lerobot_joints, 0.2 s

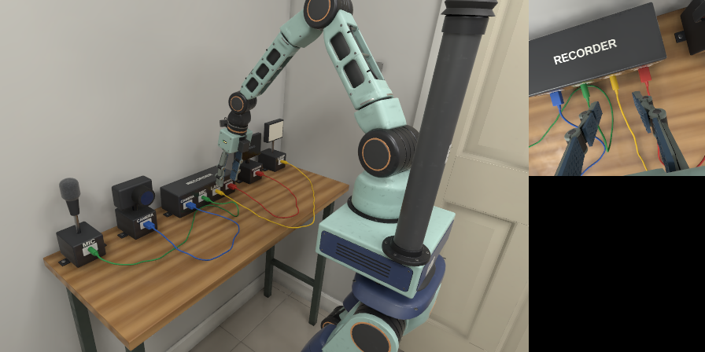R joints 15 34 15 109 -17 25 11, 562 -22 115, 23 0 -97, 0 -100 0, 56. Torso joints 388. Base. Camera -203 752 622, 56 -72 -42, -77 -63 4
{"j1.pos": 14.6, "j2.pos": 34.4, "j3.pos": 14.7, "j4.pos": 108.8, "j5.pos": -17.4, "j6.pos": 25.4, "j7.pos": 11.4, "grip.pos": 41, "t1.pos": 388.3, "forward.pos": 0.0, "left.pos": 0.0, "turn_left.pos": 0.0}

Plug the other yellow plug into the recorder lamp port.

{"j1.pos": 16.8, "j2.pos": 27.3, "j3.pos": 16.4, "j4.pos": 115.9, "j5.pos": -15.7, "j6.pos": 25.5, "j7.pos": 10.2, "grip.pos": 65, "t1.pos": 388.2, "forward.pos": 0.0, "left.pos": 0.0, "turn_left.pos": 0.0}
